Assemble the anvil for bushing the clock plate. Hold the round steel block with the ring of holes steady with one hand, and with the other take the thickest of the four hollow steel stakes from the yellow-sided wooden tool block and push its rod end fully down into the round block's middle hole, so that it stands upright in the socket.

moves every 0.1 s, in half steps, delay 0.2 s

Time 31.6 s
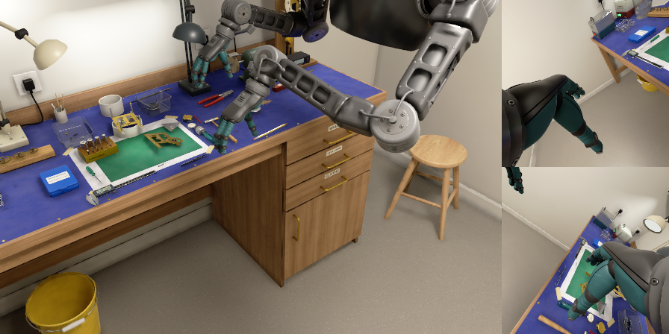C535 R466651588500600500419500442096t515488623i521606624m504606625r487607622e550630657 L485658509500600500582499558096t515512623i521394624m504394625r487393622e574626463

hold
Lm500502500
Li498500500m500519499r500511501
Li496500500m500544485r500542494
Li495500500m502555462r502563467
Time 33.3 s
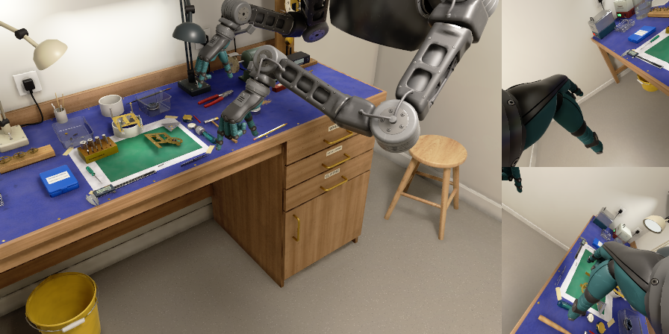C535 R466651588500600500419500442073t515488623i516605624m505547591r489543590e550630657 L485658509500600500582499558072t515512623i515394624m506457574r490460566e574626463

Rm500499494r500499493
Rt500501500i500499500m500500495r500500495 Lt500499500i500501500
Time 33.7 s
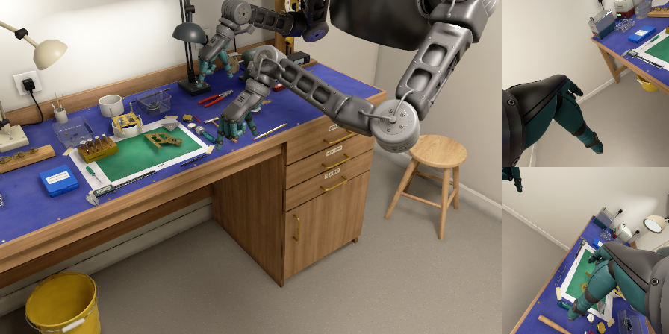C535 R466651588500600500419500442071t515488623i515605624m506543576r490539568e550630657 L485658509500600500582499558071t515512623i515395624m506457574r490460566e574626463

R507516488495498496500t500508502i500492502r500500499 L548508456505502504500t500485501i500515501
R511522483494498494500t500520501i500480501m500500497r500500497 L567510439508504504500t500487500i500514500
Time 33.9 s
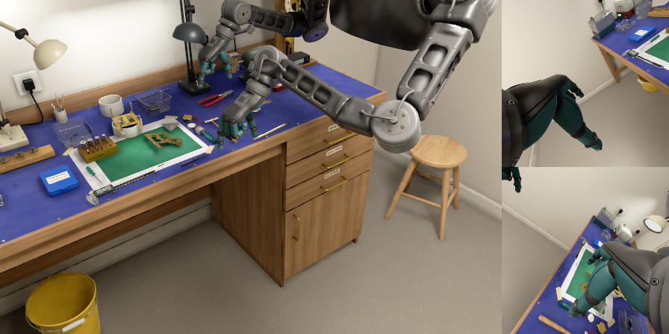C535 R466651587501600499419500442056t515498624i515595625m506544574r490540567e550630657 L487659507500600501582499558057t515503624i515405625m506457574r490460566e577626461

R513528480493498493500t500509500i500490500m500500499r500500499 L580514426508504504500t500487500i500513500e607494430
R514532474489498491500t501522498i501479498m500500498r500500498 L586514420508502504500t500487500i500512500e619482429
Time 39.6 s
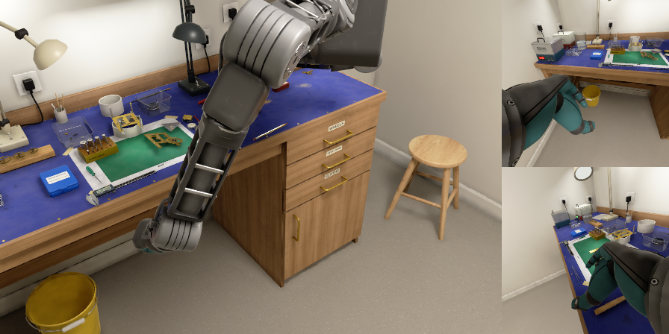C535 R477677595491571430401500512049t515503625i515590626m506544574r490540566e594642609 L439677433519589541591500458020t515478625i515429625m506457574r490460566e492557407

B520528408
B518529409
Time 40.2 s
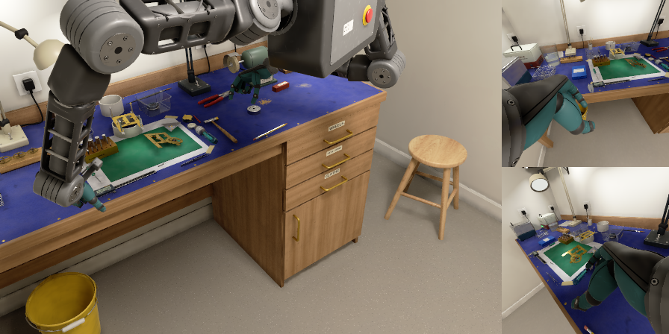C535 R488677608466571438413500549049t515503625i515590626m506544574r490540566e602642577 L392677472533589531568500427020t515478625i515429625m506457574r490460566e431557428

B506527419
B504525423
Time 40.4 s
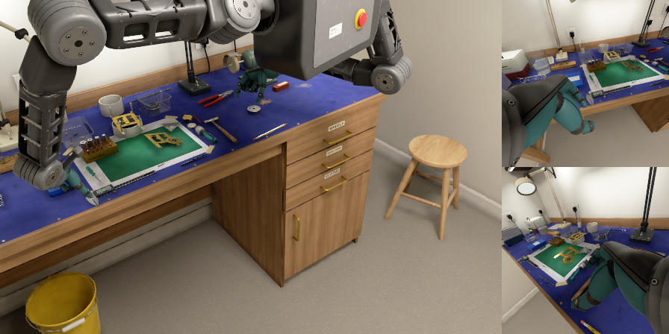C535 R494677609459571443419500559049t515503625i515590626m506544574r490540566e603642566 L382677486537589527559500419020t515478625i515429625m506457574r490460566e416557437

B503523426
B502521431
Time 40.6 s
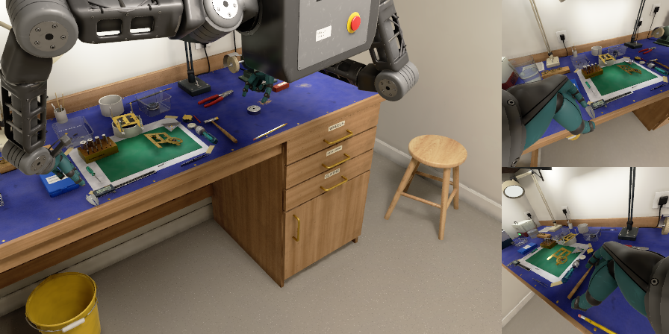C535 R499677610452571448426500567049t515503625i515590626m506544574r490540566e603642555 L375677500539589522550500413020t515478625i515429625m506457574r490460566e403557448

B500519435
B499517440
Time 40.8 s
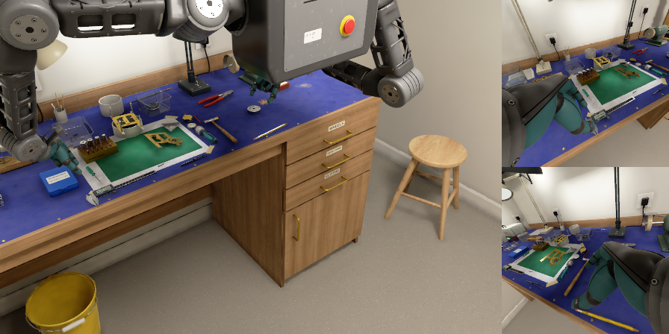C535 R505677610447571453433500574049t515503625i515590626m506544574r490540566e603642545 L370677513541589518541500409020t515478625i515429625m506457574r490460566e393557458

B499515444
B498513450
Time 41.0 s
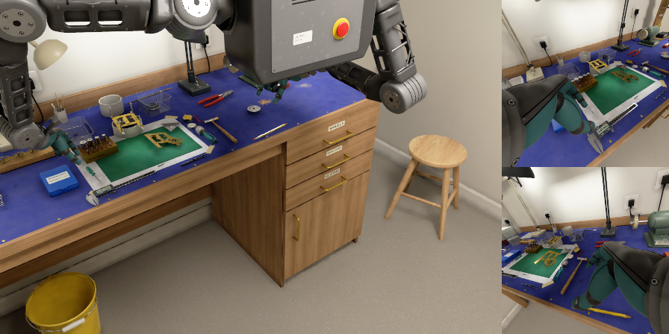C535 R511677609444571457440500580049t515503625i515590626m506544574r490540566e602642536 L368677524543589515533500406020t515478625i515429625m506457574r490460566e386557468

B498511455
B498509461
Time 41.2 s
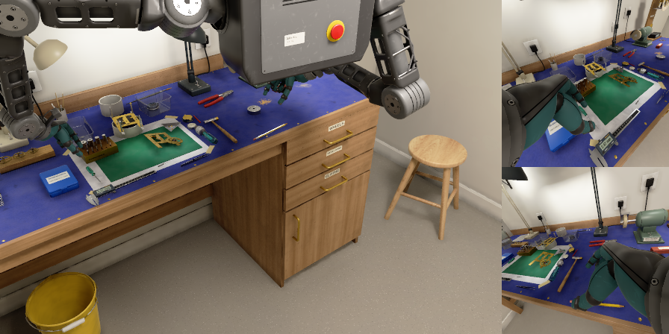C535 R515677608441571462446500584049t515503625i515590626m506544574r490540566e601642528 L366677534544589512526500403020t515478625i515429625m506457574r490460566e380556476

B498508467
L500500500 B498506473
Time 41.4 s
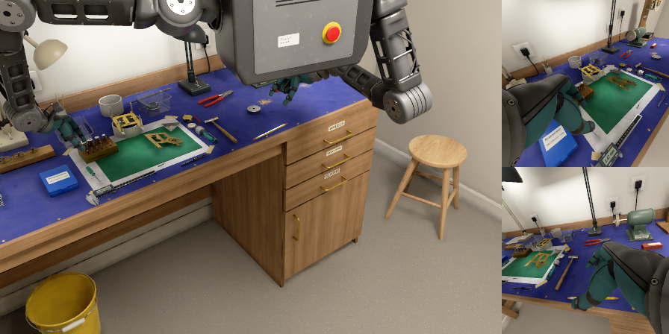C535 R519677607438571465451500587049t515503625i515590626m506544574r490540566e600642522 L366677542544589509521500402020t515478625i515429625m506457574r490460566e377557483

B499505479
B499503486
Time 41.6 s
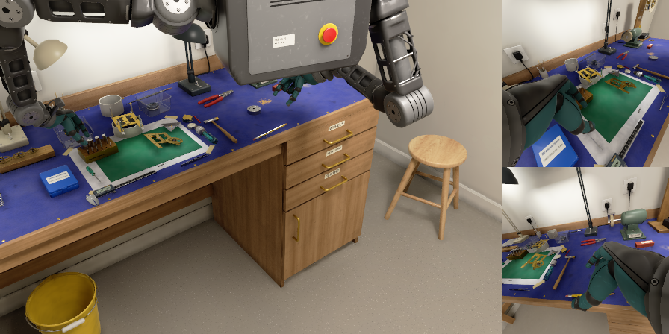C535 R522677606437571468454500589049t515503625i515590626m506544574r490540566e600642518 L367677547545589507517500401020t515478625i515429625m506457574r490460566e375557488

B500502492
hold
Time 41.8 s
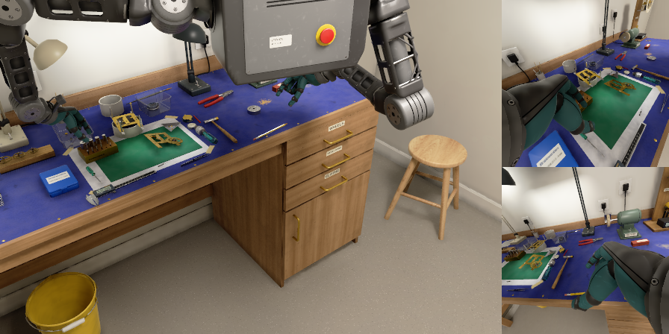C535 R524677606436571469456500590049t515503625i515590626m506544574r490540566e599642516 L367677550545589506514500401020t515478625i515429625m506457574r490460566e374557491

hold
hold
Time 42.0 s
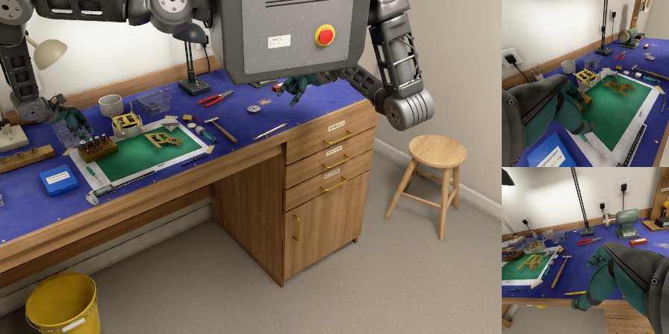C535 R524677606436571469457500590049t515503625i515590626m506544574r490540566e599642515 L367677551545589506514500401020t515478625i515429625m506457574r490460566e373557492

hold
hold
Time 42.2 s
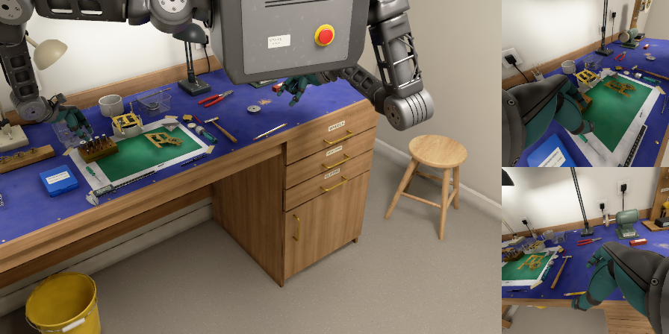C535 R524677606436571469457500590049t515503625i515590626m506544574r490540566e599642515 L367677551545589506514500401020t515478625i515429625m506457574r490460566e373557491

hold
Le501504487
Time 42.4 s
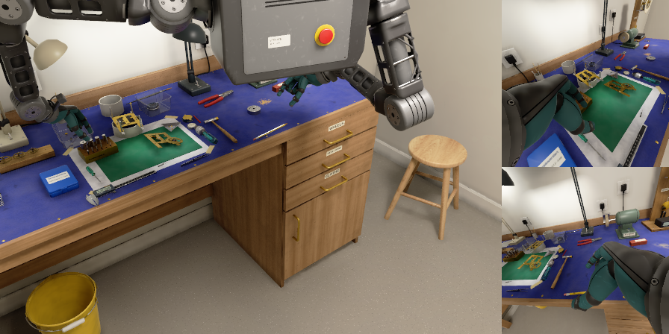C535 R524677606436571469457500590049t515503625i515590626m506544574r490540566e599642515 L367677551545589506514500401020t515478625i515429625m506457574r490460566e373557491

Le501510480
L500500500e502510477
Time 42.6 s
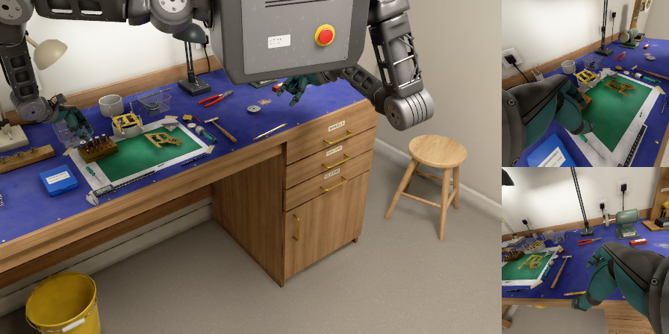C535 R524677606436571469457500590049t515503625i515590626m506544574r490540566e599642515 L367677551545589506514500401020t515478625i515429625m506457574r490460566e373557491

L499500498e502506482
R499500503 L497500499e502508482
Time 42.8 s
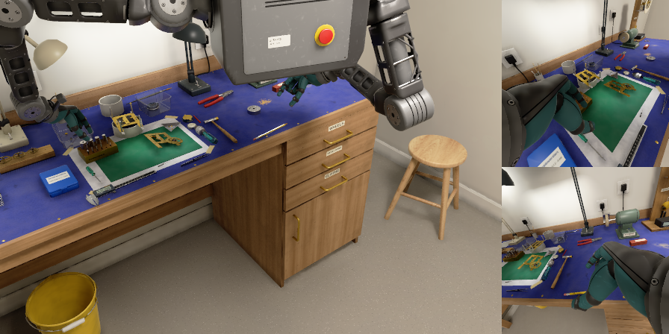C535 R524677606436571469457500590049t515503625i515590626m506544574r490540566e599642515 L367677551545589506514500401020t515478625i515429625m506457574r490460566e374558488

R497504517 L496508505e501522483
R493508536 L492514513e500528488
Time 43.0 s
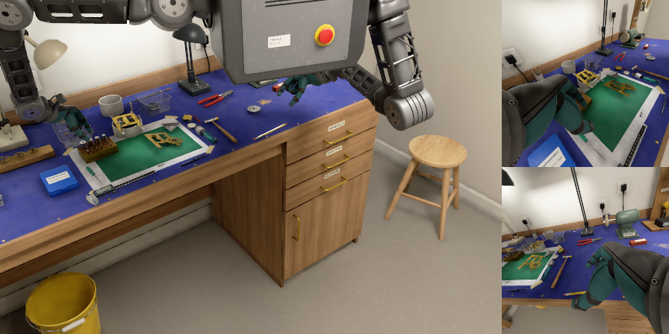C535 R524677606436571469457500590049t515503625i515590626m506544574r490540566e599642515 L367677551545589506514500401020t515478625i515429625m506457574r490460566e374559487

R487516564 L482522524500502500500e498548489
R484522585500502500500 L475526531
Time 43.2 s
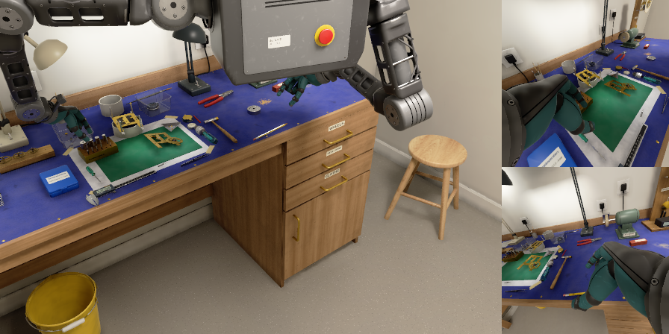C535 R523678609436571469457500590049t515503625i515590626m506544574r490540566e598644519 L366678552545589506514500401020t515478625i515429625m506457574r490460566e374562485

R482524600 L465530542500502500500
R481526606 L458530549
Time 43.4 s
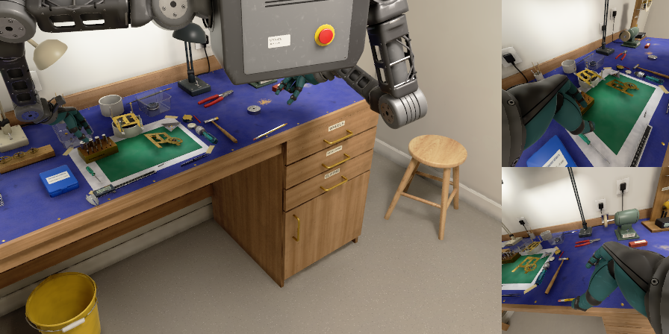C535 R522680617436571469457500590049t515503625i515590626m506544574r490540566e596645526 L364681555545589506513500401020t515478625i515429625m506457574r490460566e374568484

R481528609500502500500 L455528551
R479528607 L458524552
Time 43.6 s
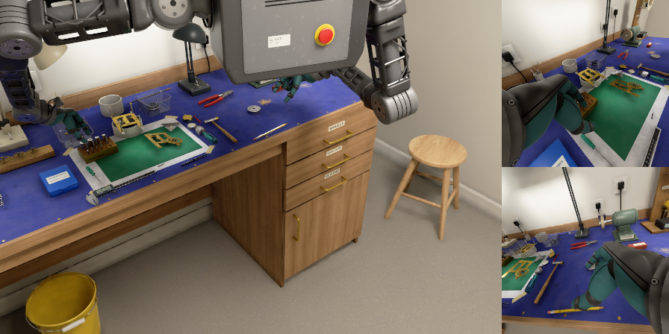C535 R520683628436570469457500590049t515503625i515590626m506544574r490540566e593647536 L360684559545589506512500401020t515478625i515429625m506457574r490460566e375579481

R475530600 L461520550
R468534590502502499500e471490591 L463518549
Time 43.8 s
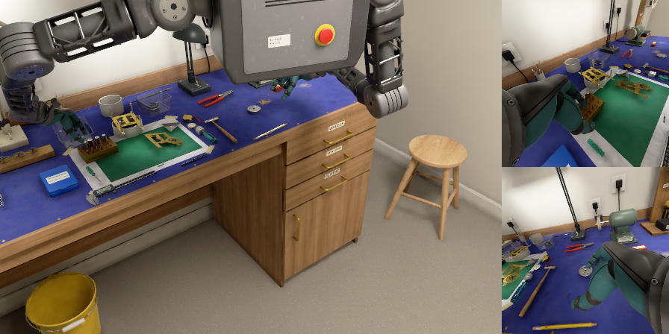C535 R517686638436570469458501591049t515503625i515590626m506544574r490540566e589647547 L356686565546589506513500401020t515478625i515429625m506457574r490460566e377589482

R461544569e470488575 L465516545
R455552549502502499500e471486562 L467514541
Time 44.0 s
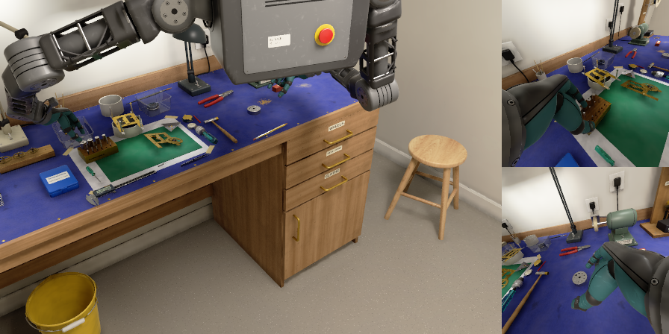C535 R514689648436570470458500591049t515503625i515590626m506544574r490540566e585646556 L352688570546589506512500401020t515478625i515429625m506457574r490460566e378596487

R457548529e475486545 L473510532
R465538516e482490531 L481508522
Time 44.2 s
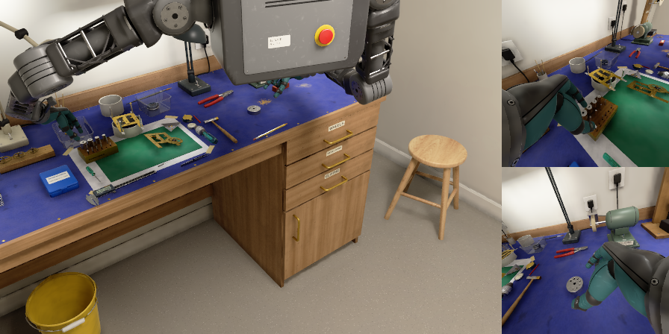C535 R510694653436571470458500591049t515503625i515590626m506544574r490540566e582645563 L349690574546589506512500401020t515478625i515429625m506457574r490460566e380601492

R480520506500502500500 L491504511
R491508501
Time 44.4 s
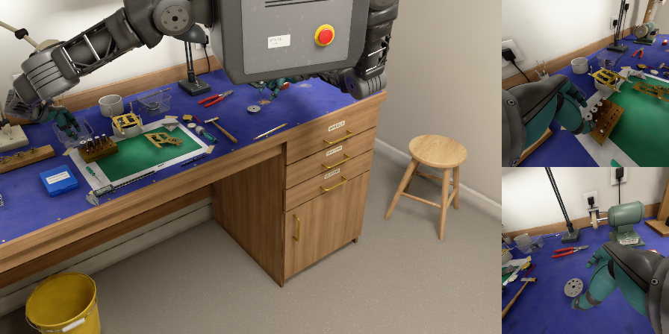C535 R506698655436571470458500591049t515503625i515590626m506544574r490540566e580643567 L347691577546589506512500401020t515478625i515429625m506457574r490460566e380604496

hold
hold
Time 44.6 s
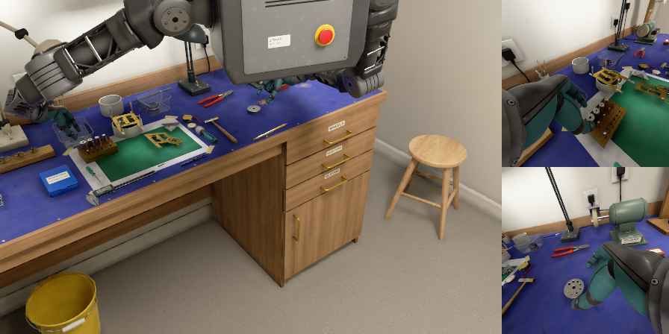C535 R505699655435570471459500591049t515503625i515590626m506544574r490540566e579643567 L346691578545589505512500401020t515478625i515429625m506457574r490460566e381604497

hold
R486512497500494500500e498494516 L504514507500502500500
R472524494500486500500e490486533 L508530512500504500500
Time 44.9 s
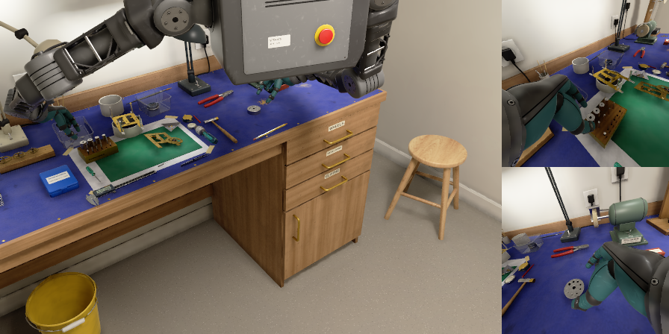C535 R505699655435571471459500591049t515503625i515590626m506544574r490540566e579643567 L346691577545589505512500401020t515478625i515429625m506457574r490460566e381604497

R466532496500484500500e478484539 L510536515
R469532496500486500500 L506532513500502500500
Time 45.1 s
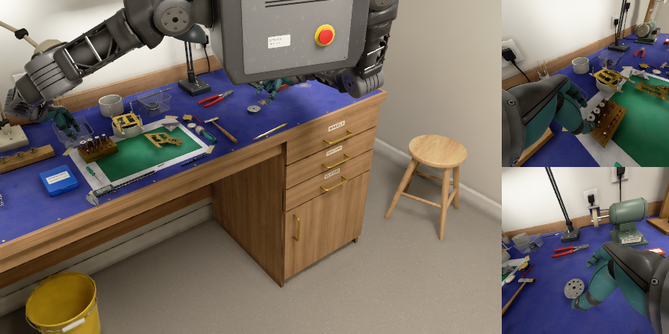C535 R503701655436570469456500590049t515503625i515590626m506544574r490540566e579642570 L347693578545589505511500401020t515478625i515429625m506457574r490460566e382607500

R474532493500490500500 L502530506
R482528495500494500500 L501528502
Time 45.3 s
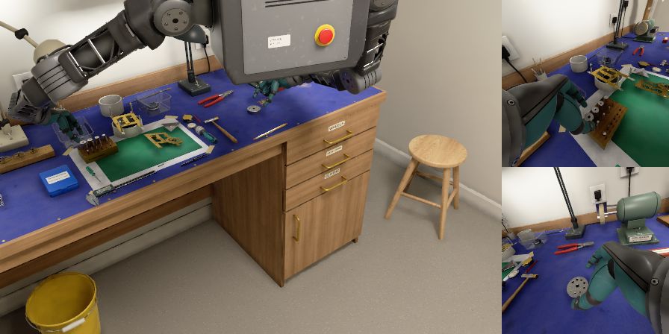C535 R500704654438571466451500587049t515503625i515590626m506544574r490540566e576641574 L348696580546589505510500401020t515478625i515429625m506457574r490460566e383609503

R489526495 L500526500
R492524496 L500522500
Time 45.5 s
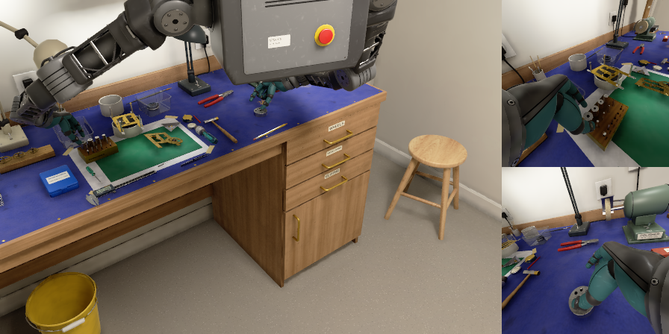C535 R498707654439570464449500586049t515503625i515590626m506544574r490540566e573640575 L348699580546589505510500400020t515478625i515429625m506457574r490460566e384611506

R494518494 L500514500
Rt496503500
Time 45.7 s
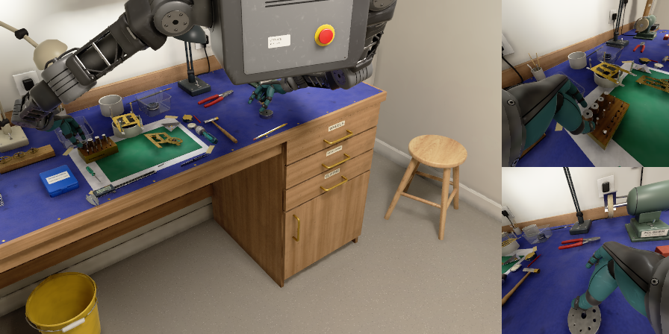C535 R497709654439570463448500585051t517501625i515590626m506544574r490540566e571639577 L348702580546589504510500400020t515478625i515429625m506457574r490460566e386613509

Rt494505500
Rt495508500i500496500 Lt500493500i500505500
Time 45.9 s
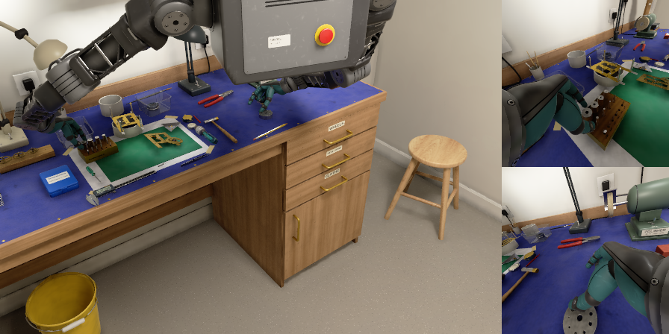C535 R497710654439570463448501585053t519499624i515590626m506544574r490540566e571639577 L348703580546589504510500400020t515478625i515429625m506457574r490460566e386613509

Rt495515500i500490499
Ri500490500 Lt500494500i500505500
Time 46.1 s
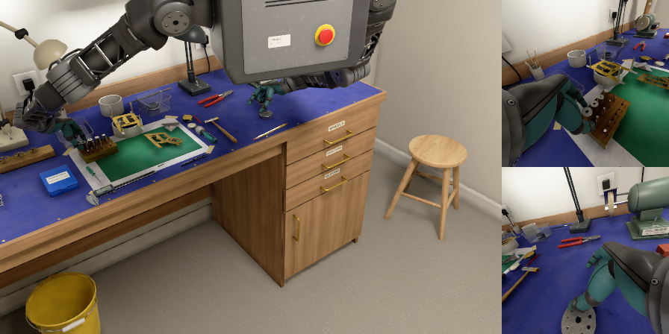C535 R497710654440570462448501585054t519498624i515590626m506544574r490540566e571639577 L348703580546589504510500400020t515478625i515429625m506457574r490460566e386613509

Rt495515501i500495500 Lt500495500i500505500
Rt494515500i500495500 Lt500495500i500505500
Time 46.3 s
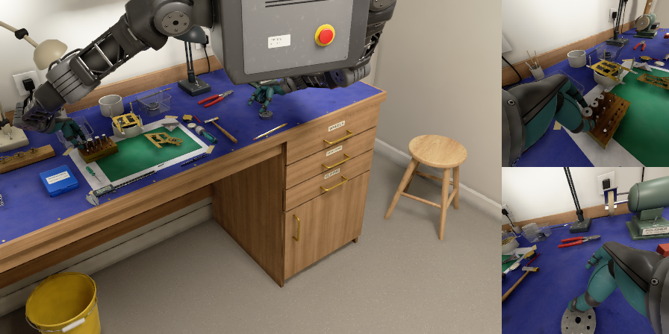C535 R497710653440570462448501585049t520500624i515583625m506544574r490540566e571639577 L348703580546589504510500400012t515472625i515433625m506457574r490460566e386613509

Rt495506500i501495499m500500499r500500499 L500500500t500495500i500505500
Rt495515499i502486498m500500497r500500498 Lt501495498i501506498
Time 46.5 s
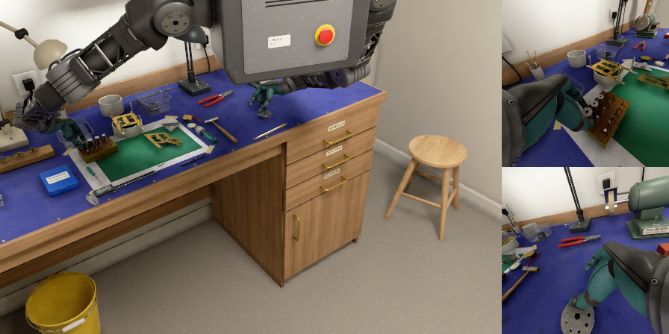C535 R496710653440570462448501585041t521506624i515580626m506544574r490540566e571639577 L348703580546589504510500400009t515470625i515435626m506457574r490460566e386613509

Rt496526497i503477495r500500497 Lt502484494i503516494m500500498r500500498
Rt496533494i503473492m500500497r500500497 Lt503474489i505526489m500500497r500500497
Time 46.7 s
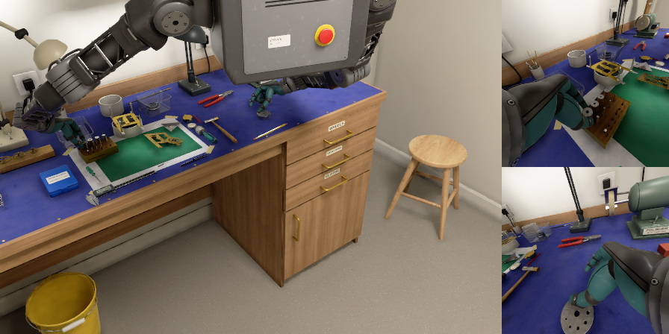C535 R496710653440570462448501585037t521507624i515576625m506544574r490540566e571639577 L348703580546589504510500400007t515469625i515436626m506457574r490460566e386613509

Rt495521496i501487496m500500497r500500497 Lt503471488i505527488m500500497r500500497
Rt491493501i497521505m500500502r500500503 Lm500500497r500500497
